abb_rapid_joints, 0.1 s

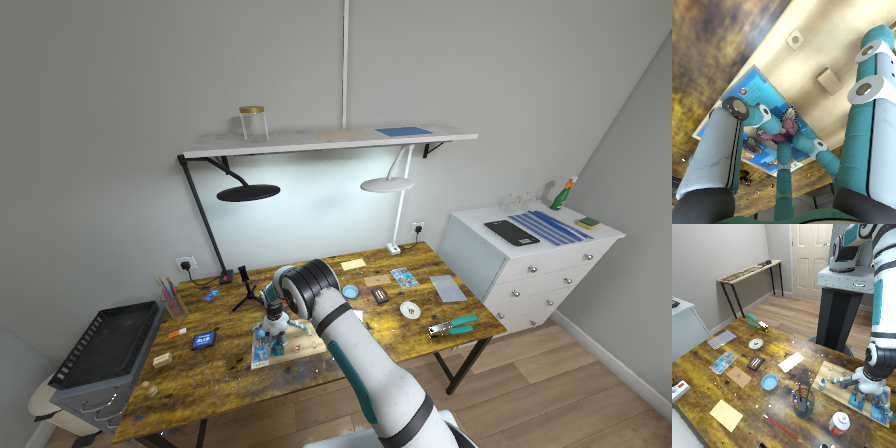R joints -29 63 79 7 40 -150, 578 316 23, -6 5 -100, -99 10 7, 20, tips 0 -18 132, 108 -35 133, 11 15 133, -10 14 133, -109 -36 133. Torso joints 727. Base. Camera 30 173 943, 82 -15 -56, -18 -98 0
MoveAbsJ [-29.4,63.0,79.0,7.0,39.8,-149.9], vmax, fine, tool0;
g_MoveTo 20.5;
Set_thumb [0.0,-18.4,132.2];
Set_index [108.3,-35.1,133.3];
Set_middle [10.8,15.0,132.7];
Set_ring [-10.5,14.4,132.9];
Set_little [-108.6,-35.6,133.1];
Set_torso [727.4];
Set_base [0.0,0.0,0.0];

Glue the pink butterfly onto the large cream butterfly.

MoveAbsJ [-29.4,63.5,78.8,7.1,39.5,-150.0], vmax, fine, tool0;
g_MoveTo 17.9;
Set_thumb [0.0,-16.9,132.2];
Set_index [108.4,-35.1,133.3];
Set_middle [10.5,14.1,132.6];
Set_ring [-9.6,13.4,132.1];
Set_little [-108.4,-35.5,133.4];
Set_base [0.0,0.1,0.0];
